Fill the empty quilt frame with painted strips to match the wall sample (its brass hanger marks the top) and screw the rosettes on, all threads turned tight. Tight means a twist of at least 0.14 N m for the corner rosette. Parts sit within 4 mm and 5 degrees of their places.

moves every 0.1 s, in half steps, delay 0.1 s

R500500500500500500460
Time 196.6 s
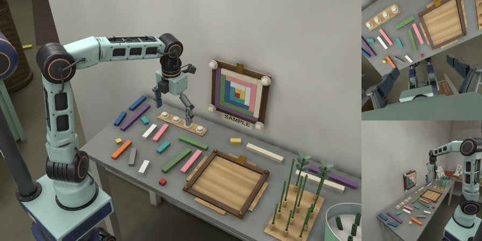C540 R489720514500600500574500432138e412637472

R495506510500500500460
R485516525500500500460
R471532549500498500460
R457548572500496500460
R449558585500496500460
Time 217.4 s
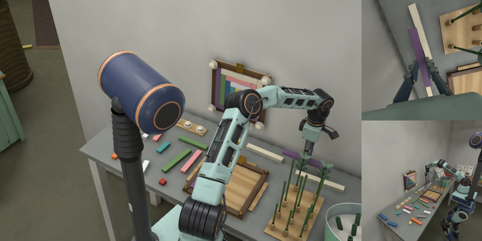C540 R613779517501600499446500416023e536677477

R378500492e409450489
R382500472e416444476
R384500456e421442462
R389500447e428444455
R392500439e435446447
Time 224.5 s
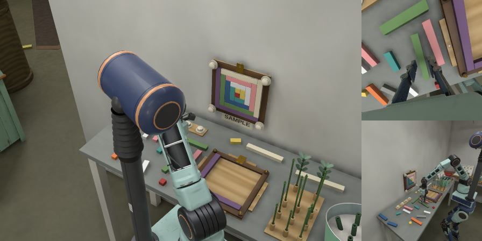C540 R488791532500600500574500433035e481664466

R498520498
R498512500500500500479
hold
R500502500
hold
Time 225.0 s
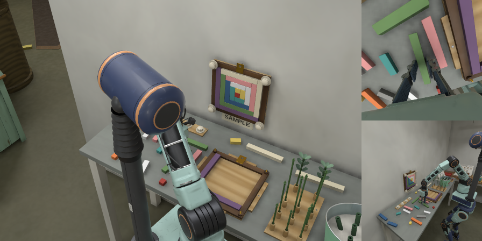C540 R488795532500600500574500432023e480666467

hold
hold
R500498500
R500480500
R504456498
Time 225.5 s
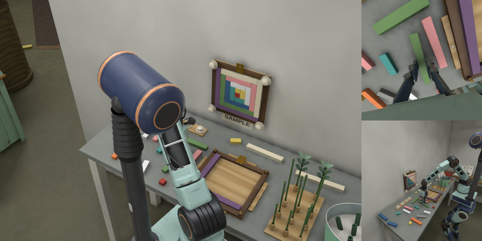C540 R488795532500600500574500432023e481665466

R523432486500496500500e514462463
R551424471500492500500e529450453
R579444456500490500500e544450458
R600474444498488500500e551460469
R606494440498486500500e553470475
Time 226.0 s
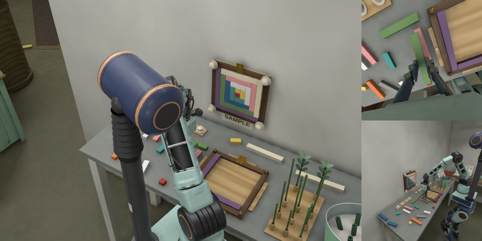C540 R501779525500600501578500437023e490653455

R606502440498488500500e552476481
R598512443498490500500e547484489
R585520452500492500500e538492498
R553526469500494498500e521502508
R523526486
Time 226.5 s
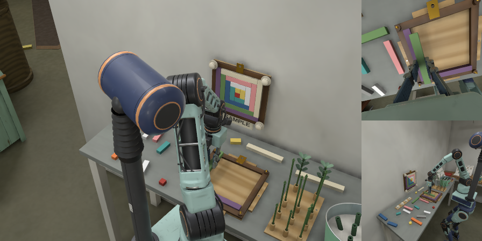C540 R527782510499600501584501445023e502649453

R504518496
R500508500
hold
hold
hold
hold
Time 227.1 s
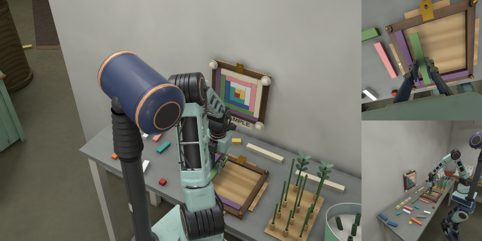C540 R528785509500600500584500446023e502650455

hold
R498510502
R498522502500500502500
R498526502
R500524500
R496522496
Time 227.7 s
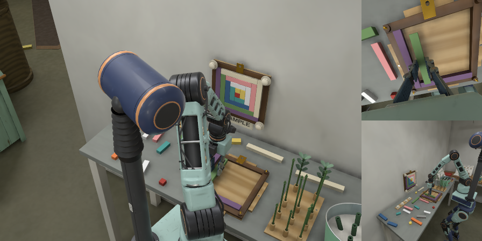C540 R528790509499600500584501446023e502652458

R497518494
R498512496
R500506500500500500510
R500504500498500500508
hold
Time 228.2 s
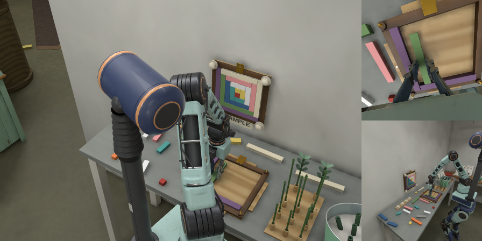C540 R528793508499600500584500446031e502654460

R500500500500500500500
R500498500502500502500
R502492500509500513500
R504488500514500521500
R502490500514500521500
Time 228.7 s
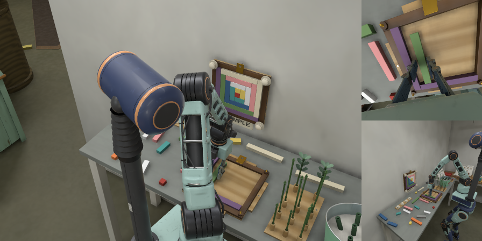C540 R528792508491599505584510446031e509652457

R494494503511500515500
R483498510505500509500
R476500516
R477500514
R483500506
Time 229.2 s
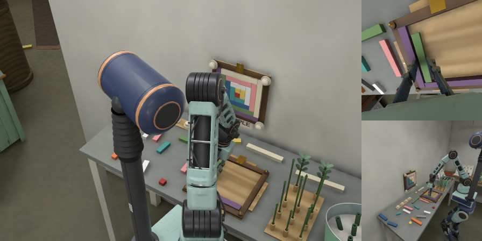C540 R524791511484598510583519447031e513651457

R496498500
R502496496
R504486496
R504476498
R502482498
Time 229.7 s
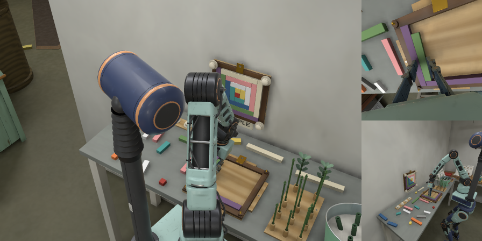C540 R524788511484598510582519447031e512650454

hold
hold
R497484506500500500504
R492468515500496500500
R481468544498474496500
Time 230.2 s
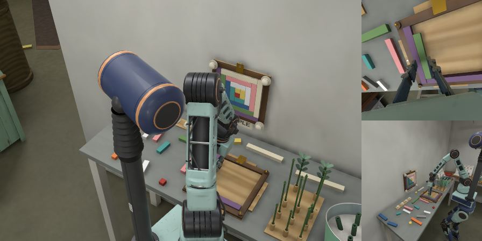C540 R523784512484598510583519448035e511648452

R475480574497450494500
R470492581497436492500
R473498574499430492500e483538553
R475498568499428492500
R475500566501428492500
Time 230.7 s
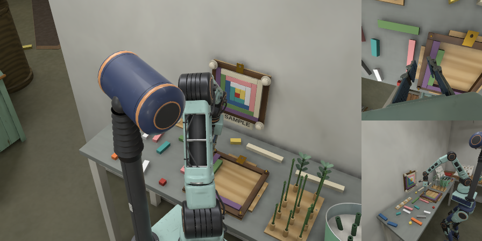C540 R516781532488599499599512503035e507657465

R478500564503430492500
R478500564505428492500
R477502566505428492500
R475506568507430493500
R473512570507434495500
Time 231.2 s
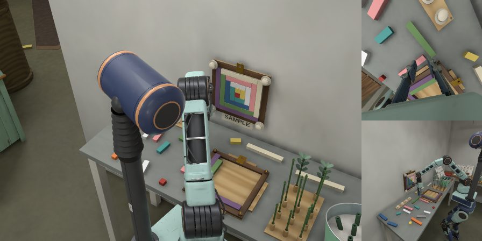C540 R509782549497600497575504566035e506668475

R475520566507442495500
R483526545506462497500
R492526519504484500500
R497516506502496500500
hold
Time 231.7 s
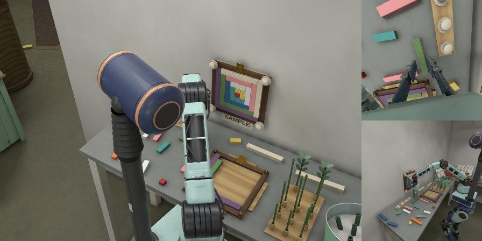C540 R506787559500600499552501585035e506676482

R500500500502500500500
R500500498
hold
R500500500
hold
hold
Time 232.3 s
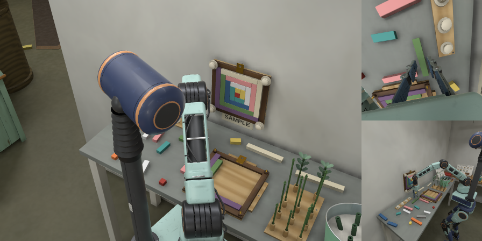C540 R506787559500600500552500585035e506676481

hold
R500514500
R500528498
R500532498
R500526500
R500520500
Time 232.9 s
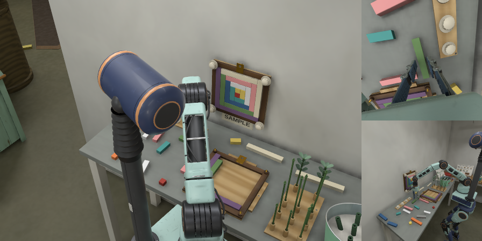C540 R506793559500600500552500585035e506678483

R500514500500502500479
hold
hold
hold
hold
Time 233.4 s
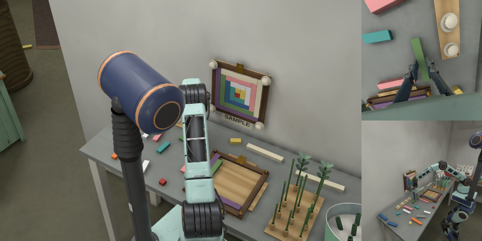C540 R506795559500600500553500585023e506679483

hold
R500496500
R500478500e493488491
R503456494
R511432471
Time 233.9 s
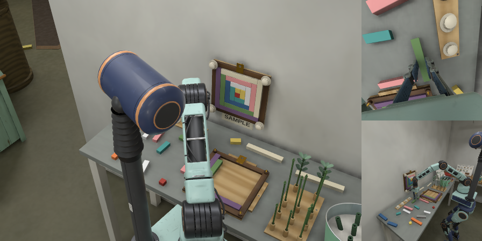C540 R506792559500600500553500585023e505676482

R524422444
R537444413
R545476390
R550494382
R550498380
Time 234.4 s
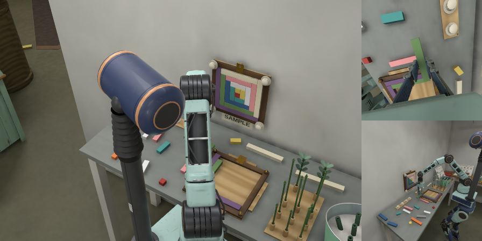C540 R515779538500600501553499585023e510656463

R548500382
R548500380498502500500e513458431
R550500380e513462431
R550504382e515468435
R545512392
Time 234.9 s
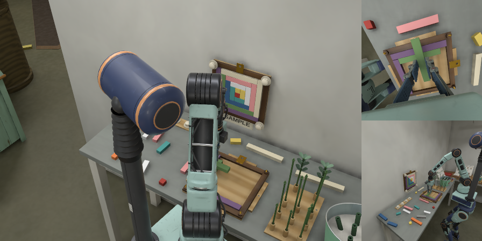C540 R528778506500600501554499584023e514644443

R537522407
R524528442
R511528475
R503518494498500500500
hold
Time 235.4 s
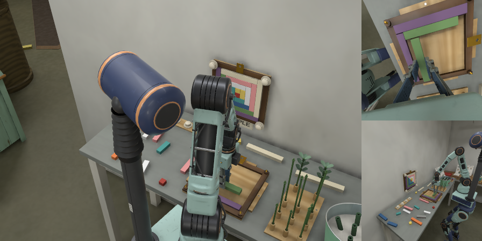C540 R535785488500600500554500584023e517643440

hold
hold
hold
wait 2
R500512502
R500524502
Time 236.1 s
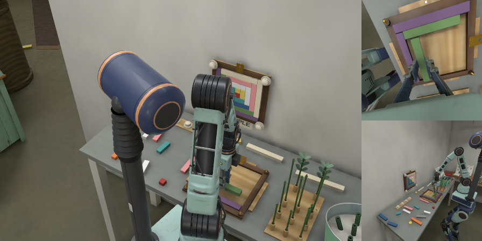C540 R535786489500600500554500584023e517643441

R500526500
R498524500500502502500
R496522502
R494520503500500500500
R496512504
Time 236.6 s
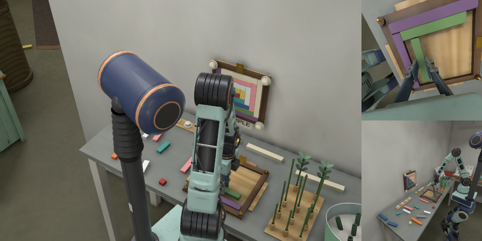C540 R534792489499600500555500584023e519646447

R498506500500500500510
R500504500500500500508
R500502500
hold
R500498500500500502500
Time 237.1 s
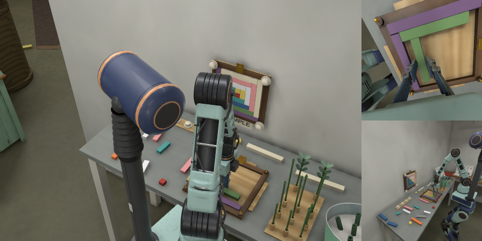C540 R534793489500600500555500584031e519646448

R502494502489500509500
R504488502479500514500
R502490500479500514500
R497494494485500511500
R490498483491500505500
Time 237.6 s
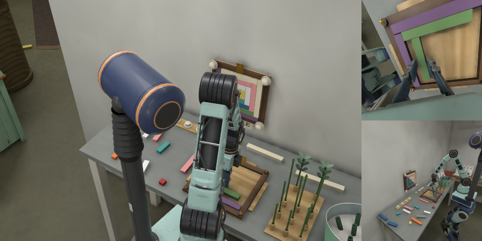C540 R534791489490598486554517583031e523649452

R484500476
R484500478
R489500487
R498500498
R502496504
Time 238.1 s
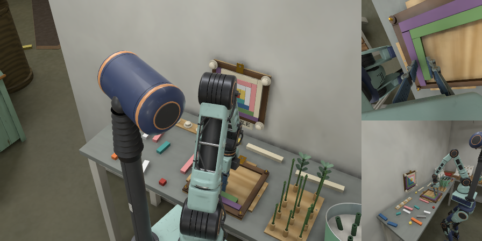C540 R531791485490598485553518582031e522648450

R504486504
R502478504
R502482502
hold
hold
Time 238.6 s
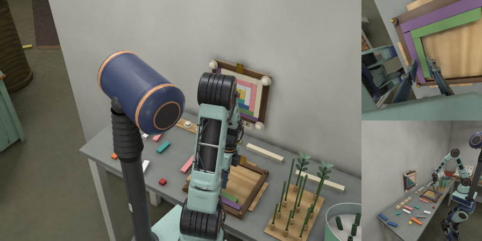C540 R532787485489598485554519582031e521647448

hold
R500490500
R500476500
R500462500
R500456500
R500464500
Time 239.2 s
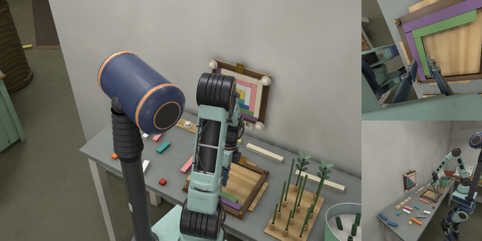C540 R532781486490598485553518582031e520644442

R500478500
R500490500
hold
hold
hold
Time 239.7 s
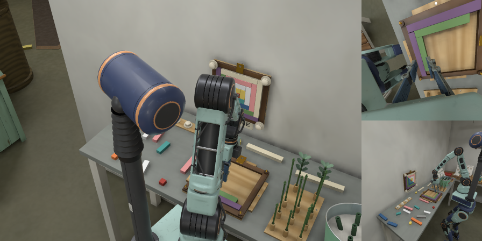C540 R532777486489598485553519582031e519643440

B500501500
B500503500
B499506500
B499510500
B498513500
B498516500
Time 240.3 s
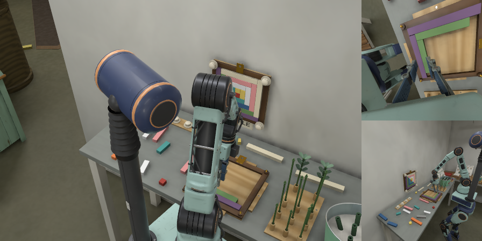C540 R528777488489598485553519582031e516643443

B498519500
B498522500
B497525500
B496527500
B496530500
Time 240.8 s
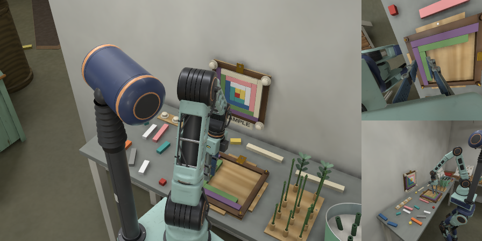C540 R518777495489598485553519582031e506643450

B496532499
B496533499
B496535500
B496536500
B496537500
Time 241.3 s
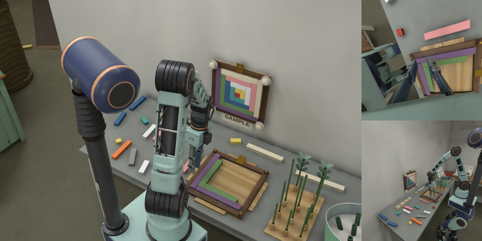C540 R503777506489598485554519582031e491643461

B495538500
B495539500
B495539500
B496539500
B496538499
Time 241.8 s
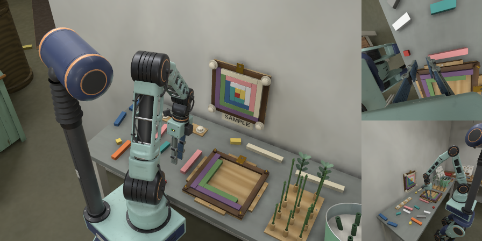C540 R486777519489598485554519582031e473643474

B496537499
B495537500
B495536500
B496534500
B496532500
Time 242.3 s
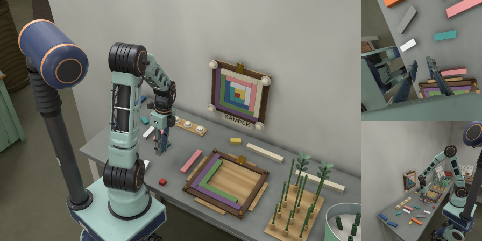C540 R470777531489598485554519582031e457643486

R500500500 B496531500
B497528500
B497526500
B497523500
B498521500
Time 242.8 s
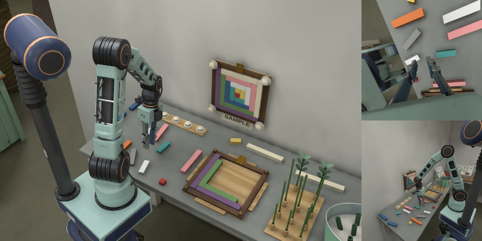C540 R457777540489598485554519582031e445643495

B498518500
B498515499
B499511499
B499508500
B499505501
